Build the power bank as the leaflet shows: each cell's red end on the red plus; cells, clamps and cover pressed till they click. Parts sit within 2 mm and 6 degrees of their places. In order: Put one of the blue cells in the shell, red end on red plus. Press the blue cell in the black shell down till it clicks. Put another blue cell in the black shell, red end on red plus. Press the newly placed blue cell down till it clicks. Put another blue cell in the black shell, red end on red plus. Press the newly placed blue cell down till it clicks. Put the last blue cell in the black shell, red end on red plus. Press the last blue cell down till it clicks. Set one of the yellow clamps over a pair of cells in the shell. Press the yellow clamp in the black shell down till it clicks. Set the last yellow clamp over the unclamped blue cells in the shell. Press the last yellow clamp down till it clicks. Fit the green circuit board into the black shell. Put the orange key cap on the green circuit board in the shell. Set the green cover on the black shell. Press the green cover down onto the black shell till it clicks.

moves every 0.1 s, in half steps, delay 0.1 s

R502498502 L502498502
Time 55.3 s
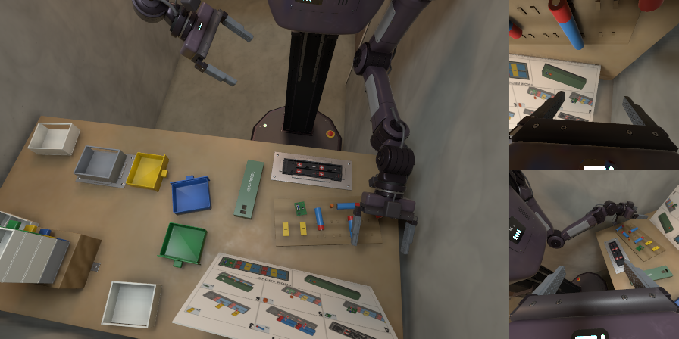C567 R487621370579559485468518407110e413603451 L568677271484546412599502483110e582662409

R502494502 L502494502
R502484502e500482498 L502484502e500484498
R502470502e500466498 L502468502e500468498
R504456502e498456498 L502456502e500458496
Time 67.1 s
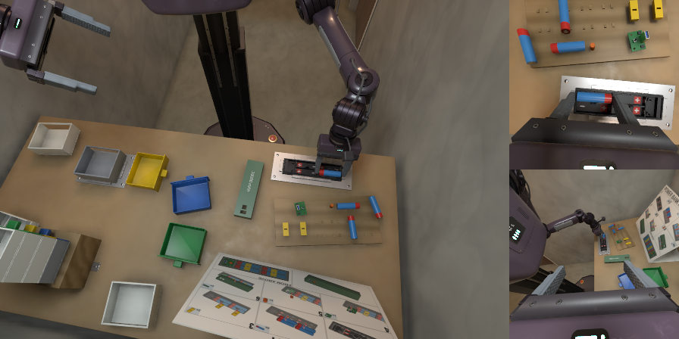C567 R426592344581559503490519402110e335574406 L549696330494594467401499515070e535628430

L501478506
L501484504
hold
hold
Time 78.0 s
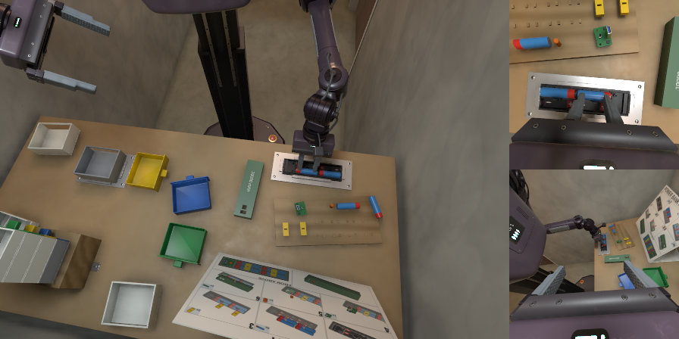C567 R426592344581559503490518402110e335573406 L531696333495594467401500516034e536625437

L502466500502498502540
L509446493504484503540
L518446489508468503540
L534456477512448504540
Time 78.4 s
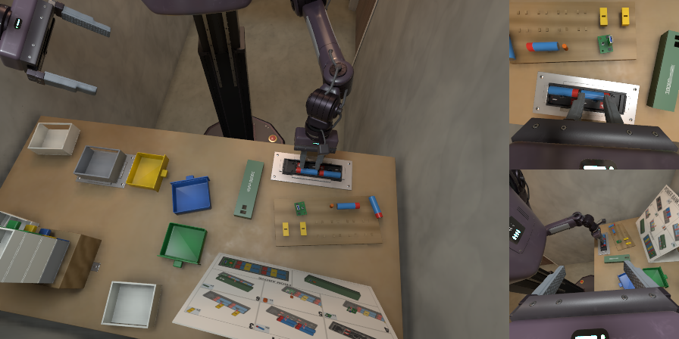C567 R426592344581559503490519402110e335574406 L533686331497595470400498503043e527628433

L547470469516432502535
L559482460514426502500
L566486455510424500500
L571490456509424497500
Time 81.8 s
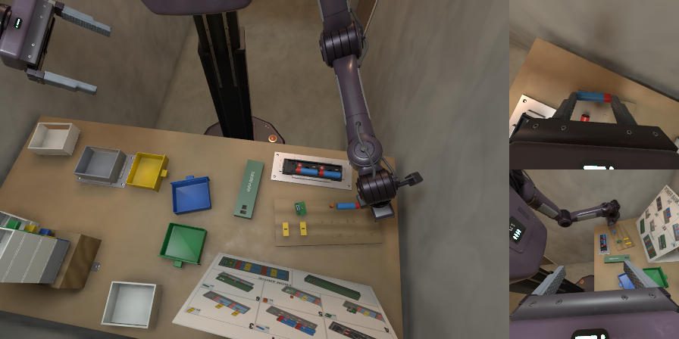C567 R426592344581559503490519402110e335574406 L578689303534594506514501401064e547627391

L468470538508564515500
L463482545505572517500
L460488547504574515500
L458492550502574510500
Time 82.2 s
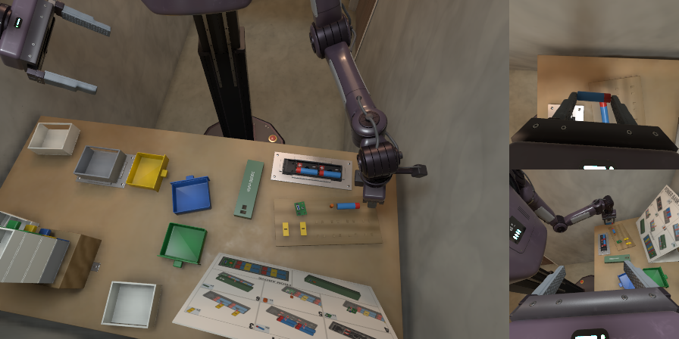C567 R426592344581559503490519402110e335574406 L570683312524597495466504406064e537632404

L456496550501574508500
L456500550499574508500
L458504552495574505500e430502534
L458506550493574503500e439498531
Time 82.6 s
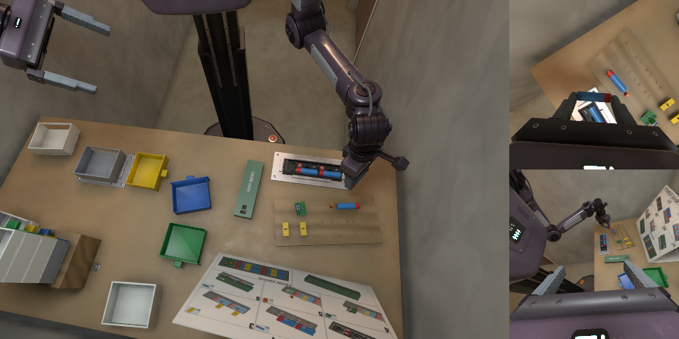C567 R426592344581559503490519402110e335574406 L561682322512598484421500439064e522633415

L460510549492574501500
L465514543488574500500
L470520538486572498500
L478528527488556496500
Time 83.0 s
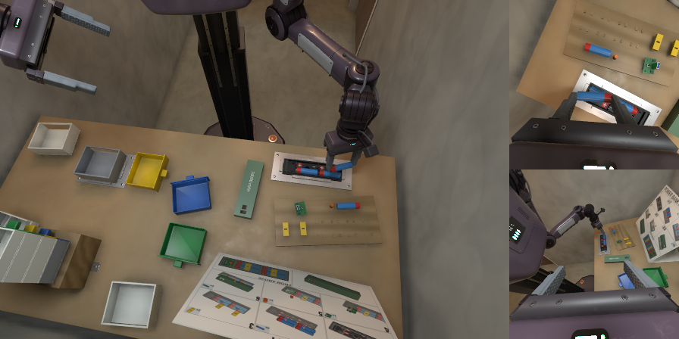C567 R426592344581559503490519402110e335574406 L552685332500596472400498491064e514631423

L487534518492538497500
L495522509496520499500
hold
hold
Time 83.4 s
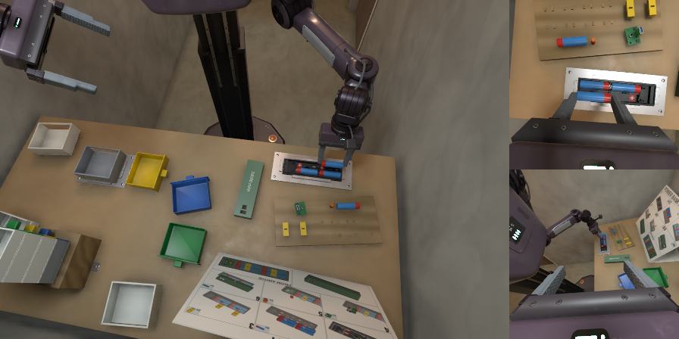C567 R426592344581559503490518402110e335574406 L549690335495595468401500517064e519630429

hold
L502508502
L503516505
L503518505
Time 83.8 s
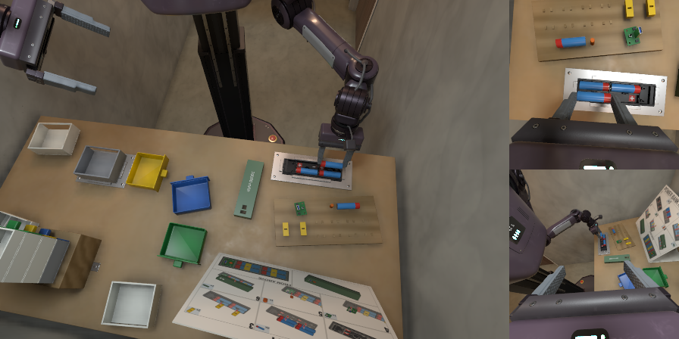C567 R426592344581559503490519402110e335574406 L549691335495595469401500516064e520630429

L502516502
L500514500
L500512500498498500510
L502508502498498500506
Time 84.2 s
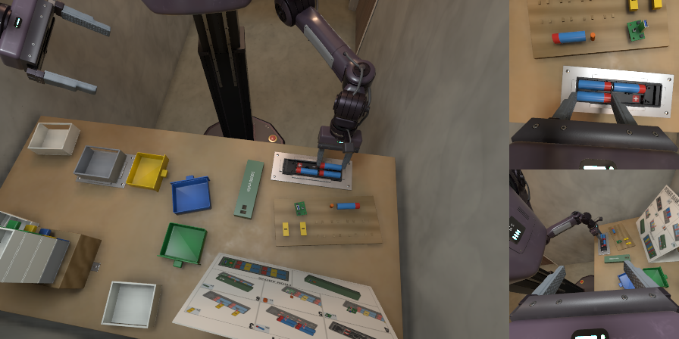C567 R426592344581559503490519402110e335574406 L549695335495595468401500516064e522629431

L502506502500500500500
hold
hold
hold
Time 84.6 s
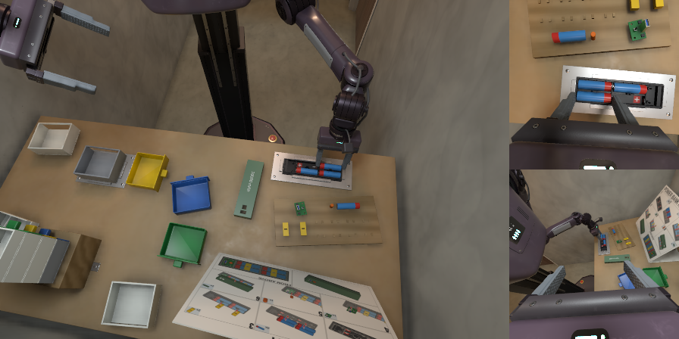C567 R426592344581559503490519402110e335574406 L549696335495595468401500516070e522629431

L502496502
L499486504
L499478504
L502482502
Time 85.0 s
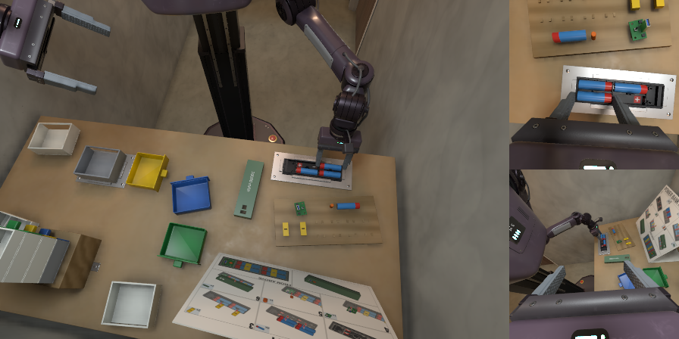C567 R426592344581559503490519402110e335574406 L549694335495595468401500516070e521629431

hold
L502500502
hold
hold
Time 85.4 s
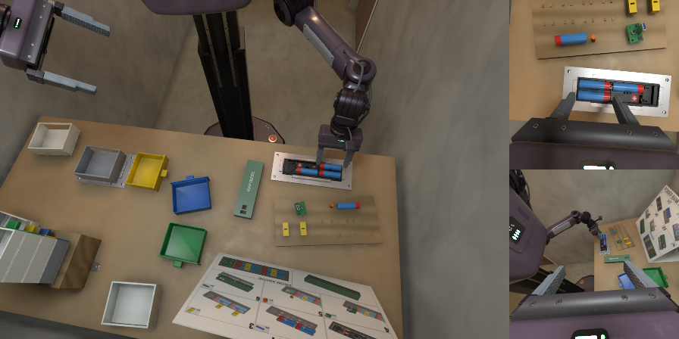C567 R426592344581559503490519402110e335574406 L550693336495595468401500516070e521629431

hold
L502500502500500500464
hold
hold
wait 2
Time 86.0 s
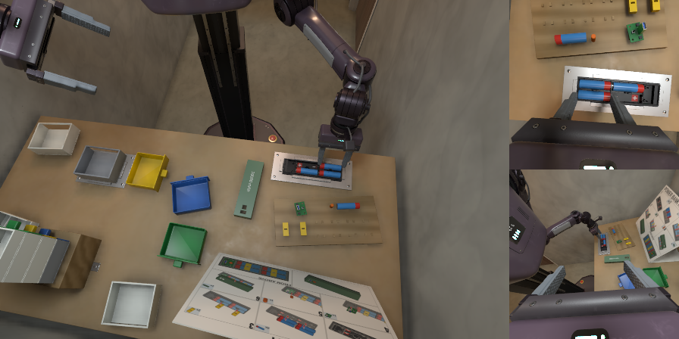C567 R426592344581559503490519402110e335574406 L550693336495595468401500516047e521629431

hold
hold
hold
L500504502
L500512502
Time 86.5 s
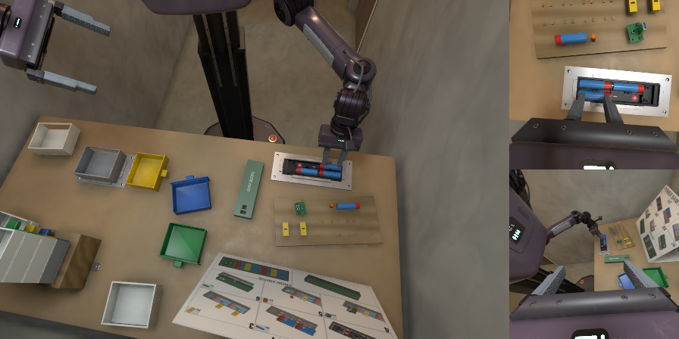C567 R426592344581559503490519402110e335574406 L549693336495595468401500516034e521629431

L502518502
L502520500
L502520500
hold
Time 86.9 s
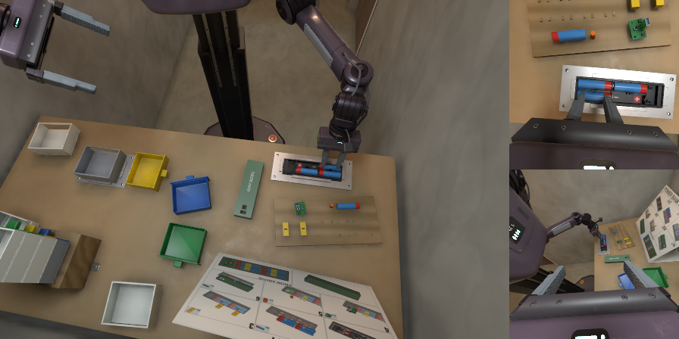C567 R426592344581559503490518402110e335573406 L549696336495594468401500516034e522629432

hold
hold
L502490500
L502466498502502500496
L503444490503516490500
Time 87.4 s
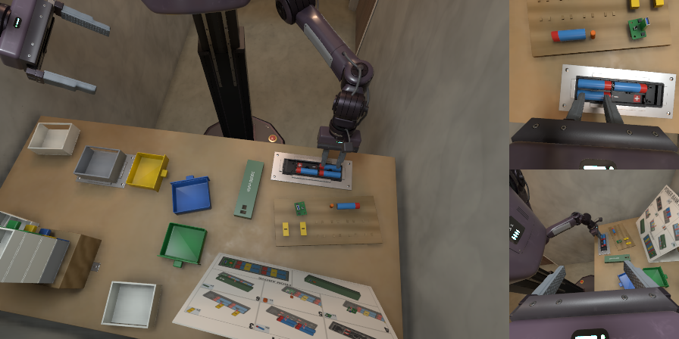C567 R426592344581559503490519402110e335574406 L549694335495595468401500516034e521630430

L505442483507532479500
L507456465513550468500
L512472447520564463500
L518486438524568463500
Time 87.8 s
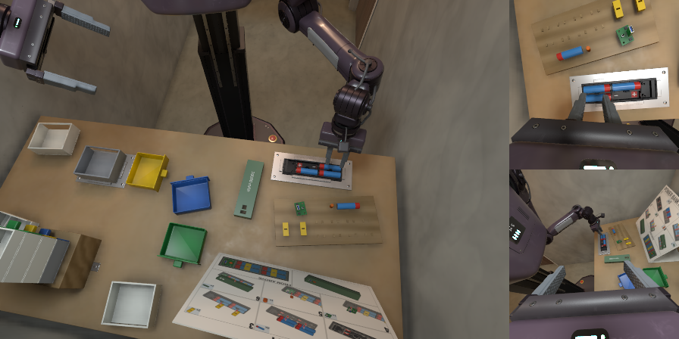C567 R426592344581559503490518402110e335574406 L550683329504597475412515544030e530632419

L518492432526568465500
L516498434527568468500e545494404
L516504436531568468500e545484406
L515514442535568471500e547476406
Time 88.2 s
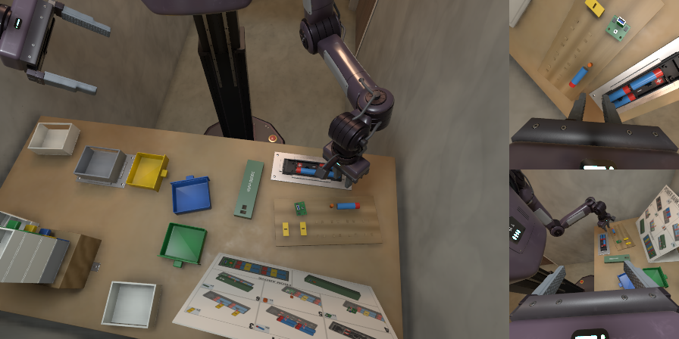C567 R426592343581559503490519402110e335574406 L554683314521597489452520585030e540631398

L516522450534564475500e548468412
L513534466527548484500e549466433
L513540482518530491500
L509526495509514495500
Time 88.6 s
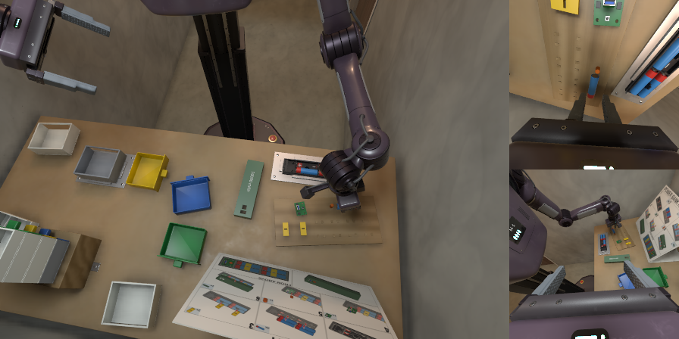C567 R426592344581559503490519402110e335574406 L557689304534594500494502600030e550624383

L504508503
hold
hold
hold
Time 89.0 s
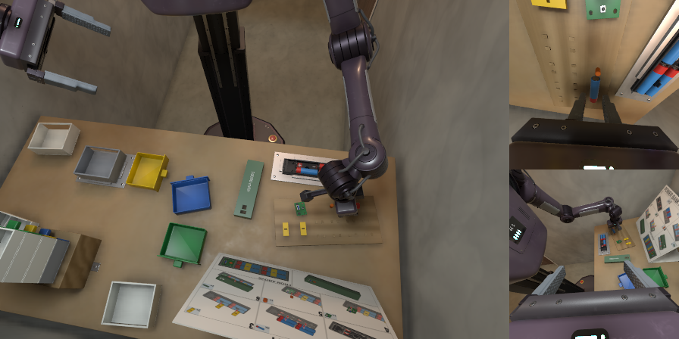C567 R426592344581559503490518402110e335574406 L558691304536593501497500600030e551623382

hold
L504516501
L506530503
L508532503
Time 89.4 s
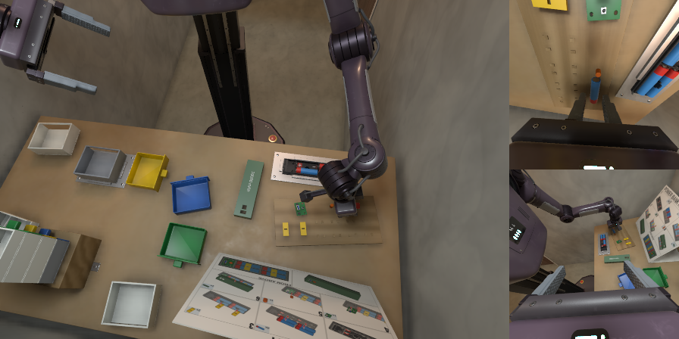C567 R426592344581559503490519402110e335574406 L558694304536593501497500600030e553622382

L506526503
L504514503
hold
hold
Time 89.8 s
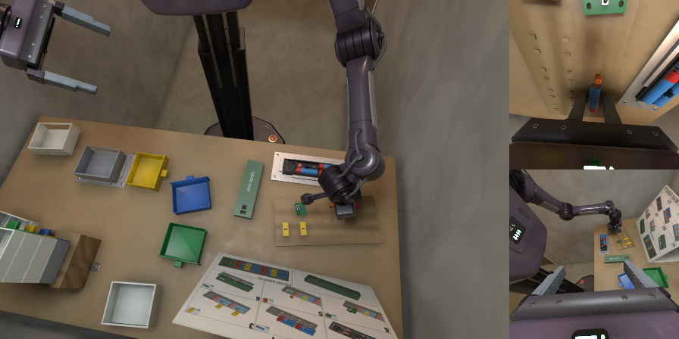C567 R426592344581559503490519402110e335574406 L559699304536593501497500600030e555621381

L502498502500500500482
hold
hold
hold
hold
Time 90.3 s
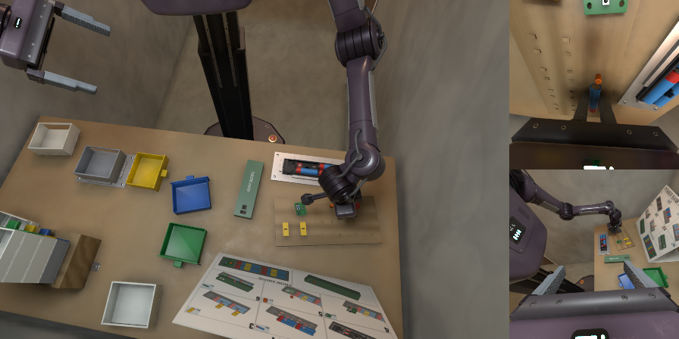C567 R426592344581559503490519402110e335574406 L559699304536593501497500600017e555621381

hold
L500496502
L500484502500500500493
L502472502500500500504
L510466502
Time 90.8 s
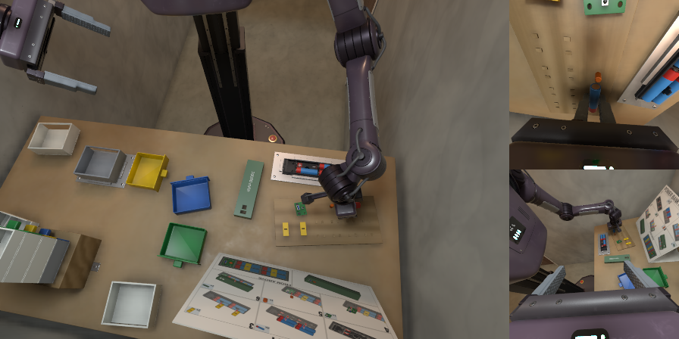C567 R426592344581559503490519402110e335574406 L559696304536593501497500600017e554621382

L518468501
L522492501
L520520503
L512526502
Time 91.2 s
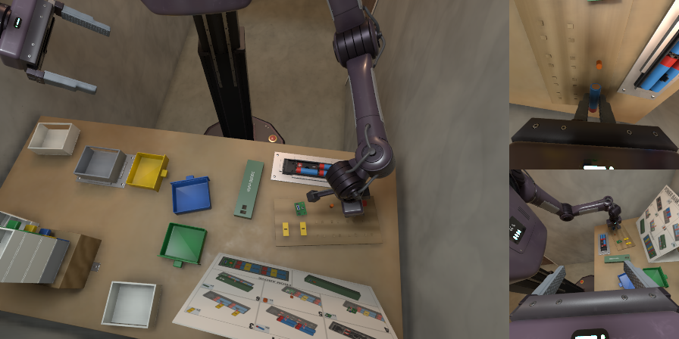C567 R426592344581559503490519402110e335574406 L563694304536593502497499600017e556621382

L504522501
L502516502
L500510502
L500504502
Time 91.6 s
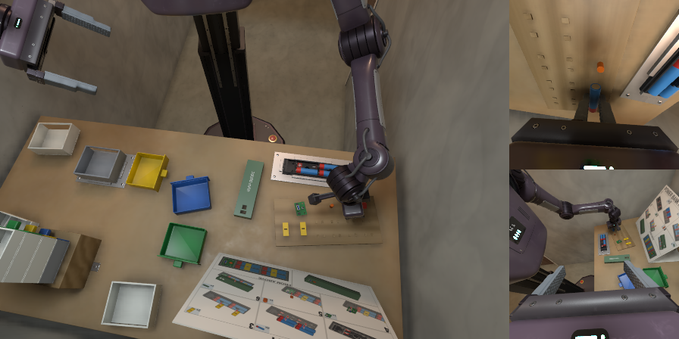C567 R426592344581559503490519402110e335574406 L564698304536593502497499600017e557620381

hold
hold
L500500502498500500510
L500500502498500500507
hold
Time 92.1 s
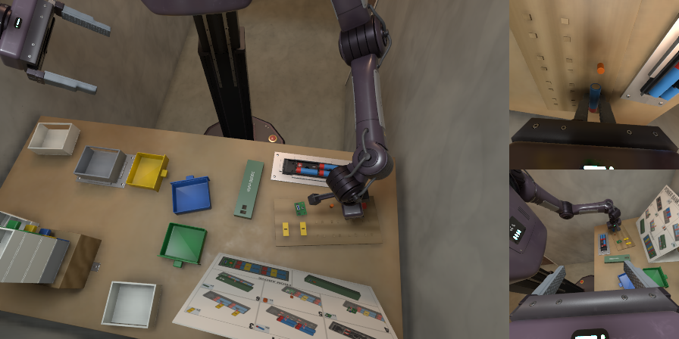C567 R426592344581559503490519402110e335574406 L564699304536593501497500600017e557620382

hold
hold
hold
L502494502
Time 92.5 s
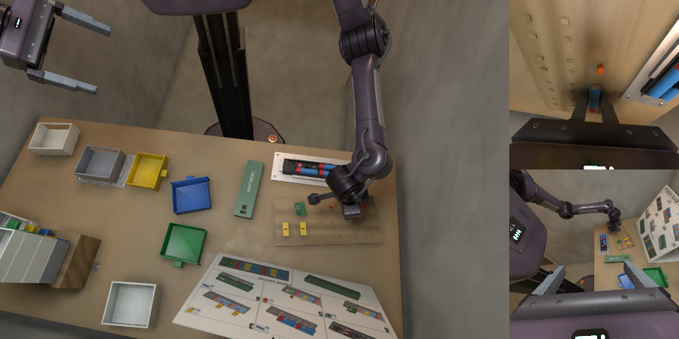C567 R426592344581559503490519402110e335574406 L564699304536593501497500600024e557620382

L500474502
L499454504502504502500
L499446504503522505500
L501448504505542509540e496508516
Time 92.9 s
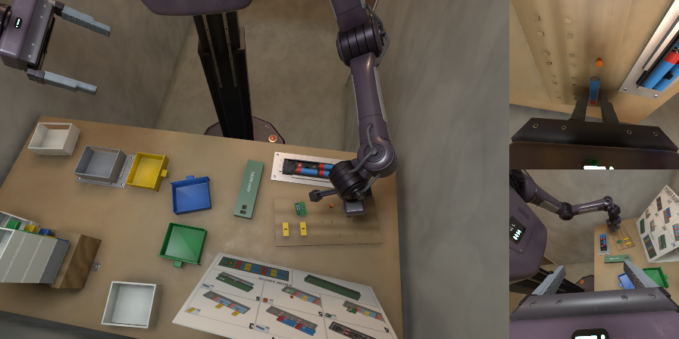C567 R426592344581559503490519402110e335574406 L563690304534594499504499600024e556621383

L501458506504560511540e506504527
L501472508504574511540e532490529
L503482509503580509540e558472531
L503488507501582508540e565464536
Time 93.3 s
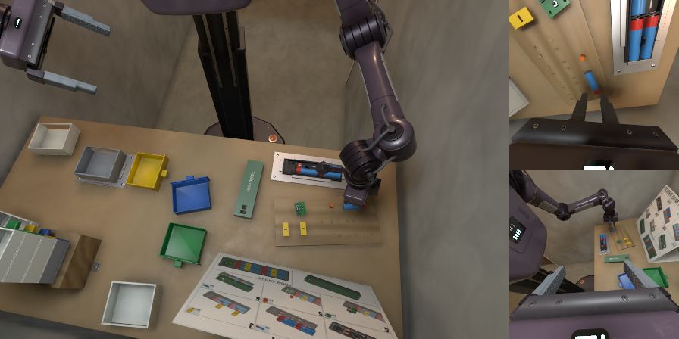C567 R426592344581559503490519402110e335574406 L564684305524596487554499584038e562619390

L501494506497582506540e563460540
L499498506493582503500
L499504506490582498500
L499512504486578496500
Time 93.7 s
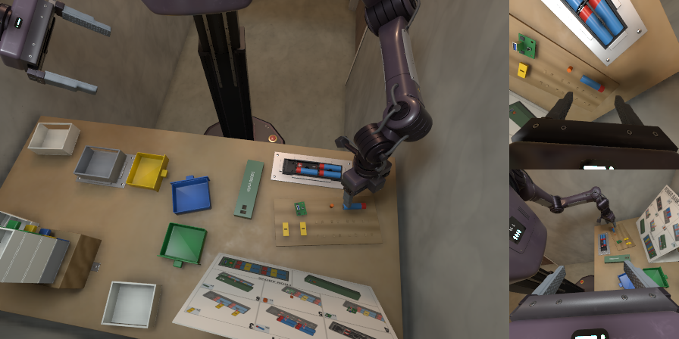C567 R427592344581559503490519402110e335574406 L564683306509596473593501536078e576609399

L500526500488560496500
L501534496490542497500
L503524496494522497500
L502508500
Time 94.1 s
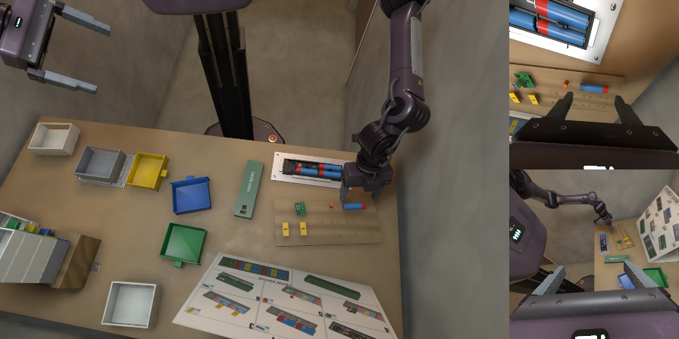C567 R427592344581559503490518402110e335574406 L564689306501594465600500502078e580605402

hold
hold
hold
hold
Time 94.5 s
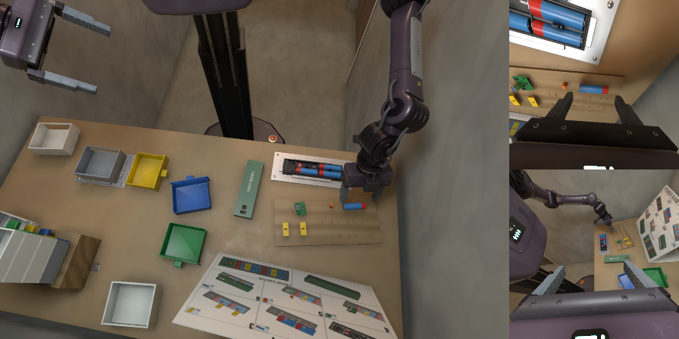C567 R426592344581559503490519402110e335574406 L564689306501593465600500503078e580605403

L498516498
L499532494
L499534494e483520493
L501526496498500500482e484516496
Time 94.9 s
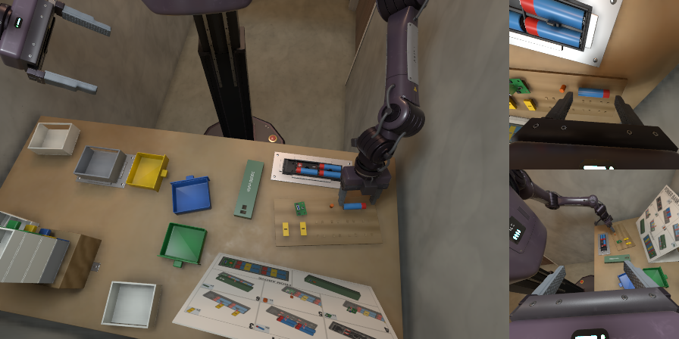C567 R427592344581559503490519402110e335574406 L564695304501594465600500503078e577608401

L498514500
hold
hold
hold
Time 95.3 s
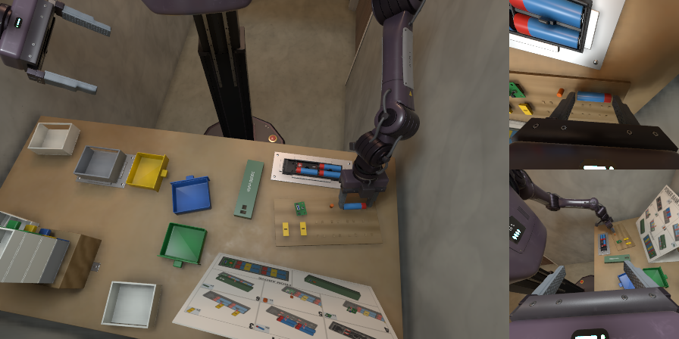C567 R426592344581559503490518402110e335574406 L563697304501593464600500503064e576609401

L502500502
L502496502
L500484502500500500495
L500470502500498502500
L495454507501488506500
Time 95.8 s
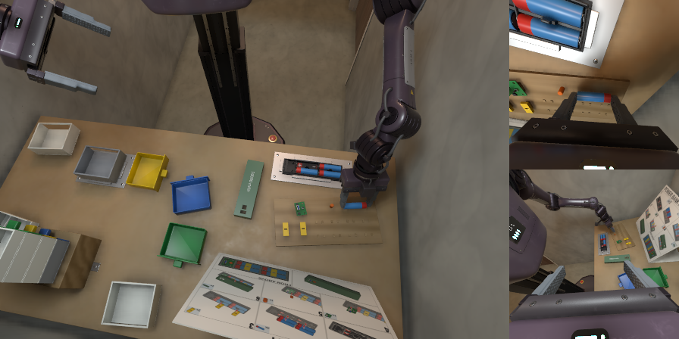C567 R427592344581559503490519402110e335574406 L564694304501593464600500503064e577607402

L490446513500474510500
L483456520501454518500
L478472525502436527500e482522524
L473482528502428529500e471532530
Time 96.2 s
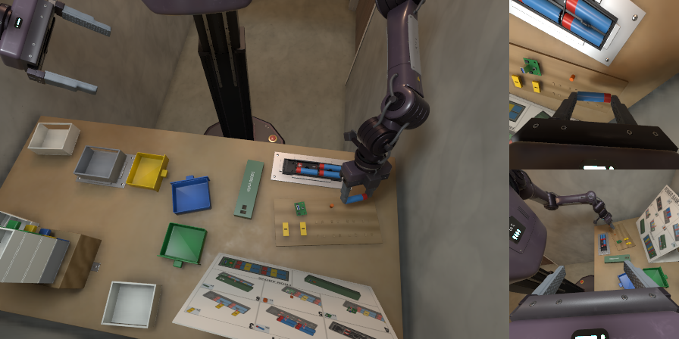C567 R427592344581559503490519402110e335574406 L560685308500594465592514536064e577608406

L471488532502428529500e469532532
L471492534502428529500e465532533
L468494536502426529500e458534534
L466494537502426527500e454534533
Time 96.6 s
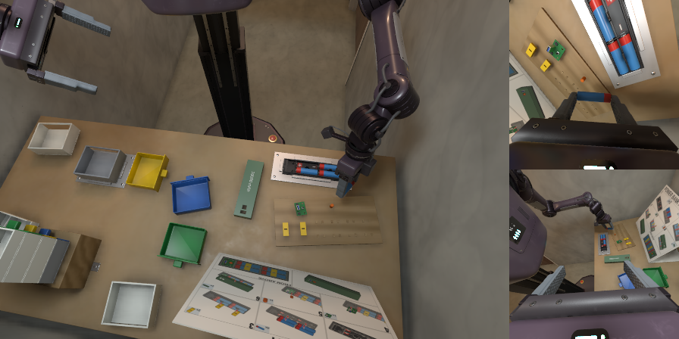C567 R426592344581559503490519402110e335574406 L554683315498594465555530578064e569615414

L466496537504426527500e448532535
L468498538504428529500e442532534
L466500537502428529500e438530537
L466502537502426527500e431528538
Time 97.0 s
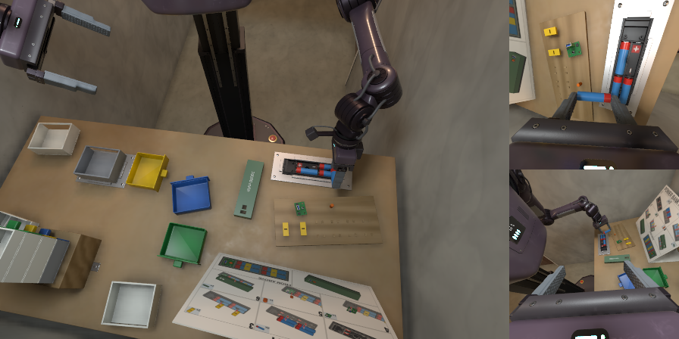C567 R426592344581559503490519402110e335574406 L546682323497594466498534594064e557622423

L468502536504426527500
L468504536504426527500
L468506536504428527500
L471508534504428527500
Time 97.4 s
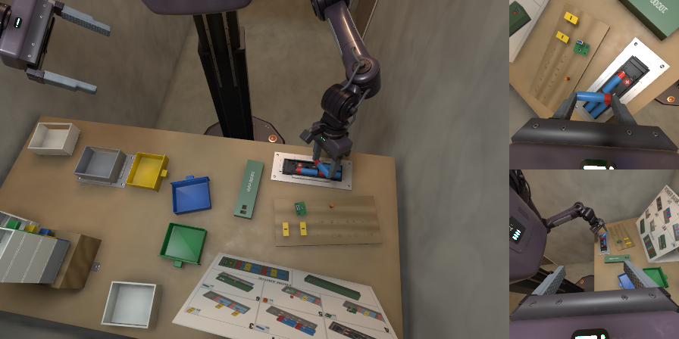C567 R426592344581559503490519402110e335574406 L539683331496594467442524577064e541626431

L473510530504426527500
L475512529504426527500
L480514525504430525500
L485524518503444519500
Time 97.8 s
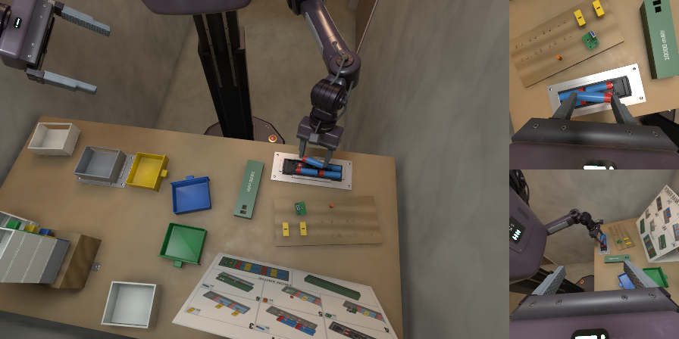C567 R426592344581559503490519402110e335574406 L534686337495595468406506534064e525626438

L490528513502460512500
L497520508501480508500
hold
L502500502500500500500
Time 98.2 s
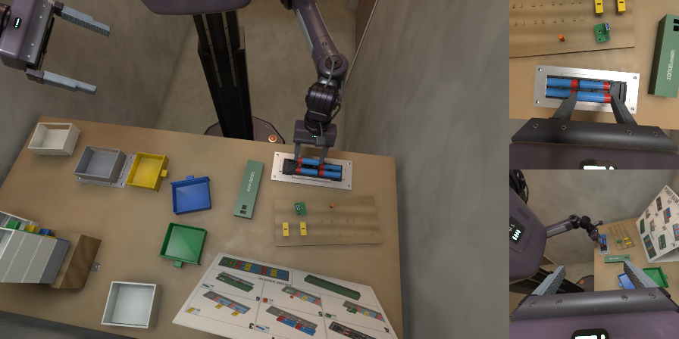C567 R426592344581559503490519402110e335574406 L532690338495595469401500516064e523625441

hold
hold
L500506502
L502514502
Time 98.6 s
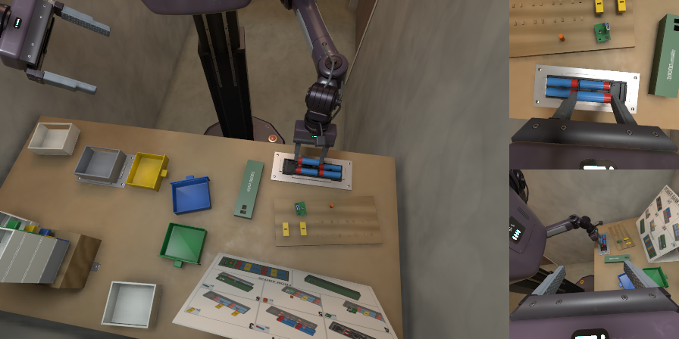C567 R426592344581559503490519402110e335574406 L532691338495595469401500516064e523625441

L502518502
L502516502
L502514502
L502512502500500502510
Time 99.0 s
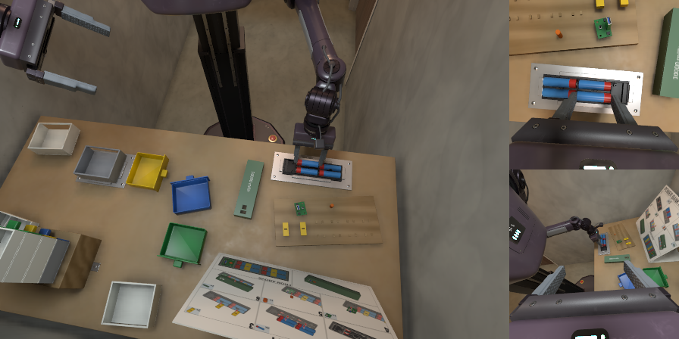C567 R426592344581559503490519402110e335574406 L532694338495595469401500516064e526625441

L502506502500502502506
L502502502500500500500
hold
hold
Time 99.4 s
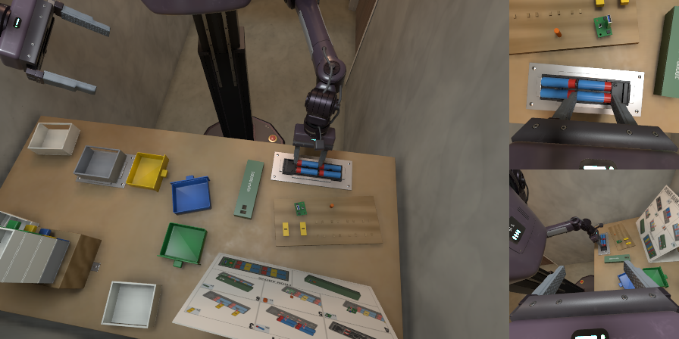C567 R426592344581559503490519402110e335574406 L532695338495595469401500516070e526625441

hold
L500498502
L500488502
L501480504
L503486505
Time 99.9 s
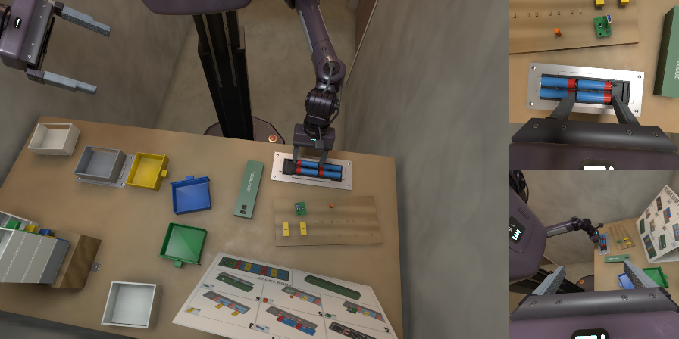C567 R426592344581559503490519402110e335574406 L532694338495595469401500516070e525625441

hold
hold
hold
L500500502500500500464
hold
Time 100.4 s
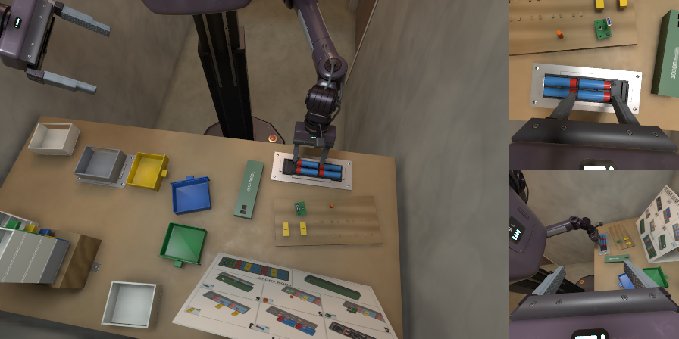C567 R426592344581559503490519402110e335574406 L532693338495595469401500516070e524625441

L502498502
hold
hold
hold
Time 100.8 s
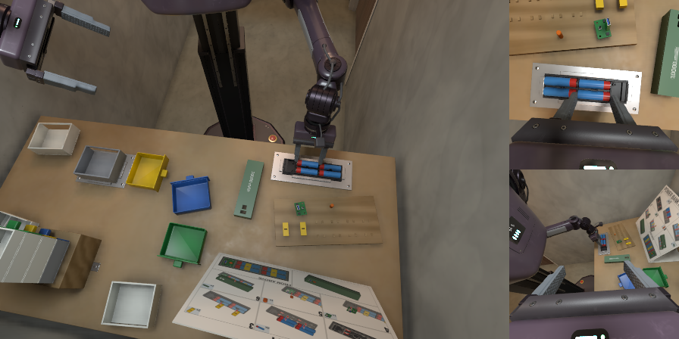C567 R426592344581559503490519402110e335574406 L532692338495595469401500516047e524625441

hold
hold
L502504502
L502514502
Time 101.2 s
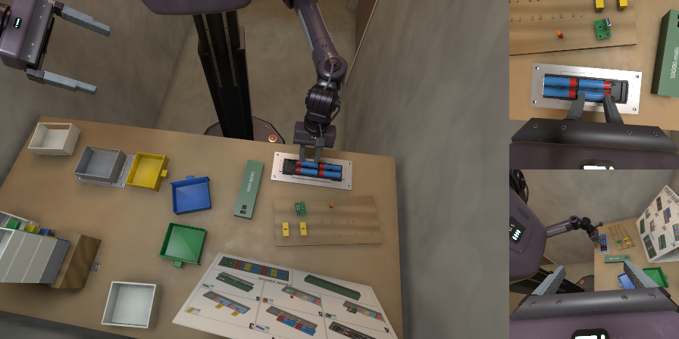C567 R426592344581559503490519402110e335574406 L532693338495595469401500516034e524625441

L502520502
L502520502
L502520502
hold
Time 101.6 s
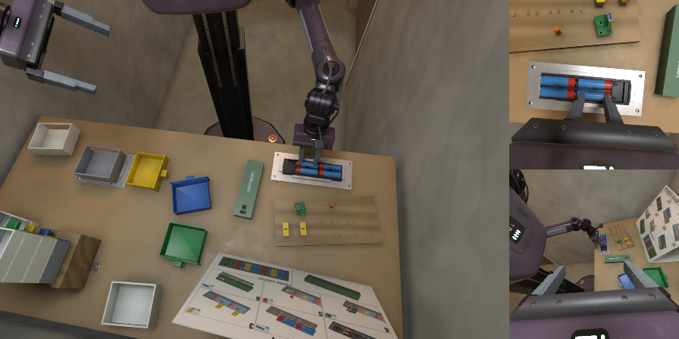C567 R426592344581559503490518402110e335573406 L532696338495595468401500516034e526624441

hold
hold
L502488500
L500464498502500500494
L495444483500498500500
